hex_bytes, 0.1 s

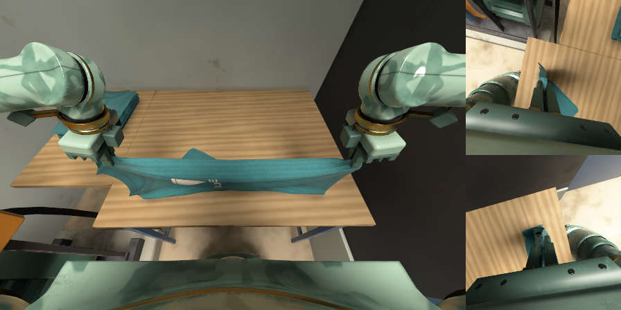R 302 323 210, 28 96 -6, -3 -5 -100, 6. L -308 324 213, -29 96 -6, -2 6 100, 4. Base. Head 0 55. Camera 565, 0 82 57, 100 0 0

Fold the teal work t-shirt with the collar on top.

7EE7FD8347B981E7FFF007ED7FA83B84A8007F3FE6800800800800800
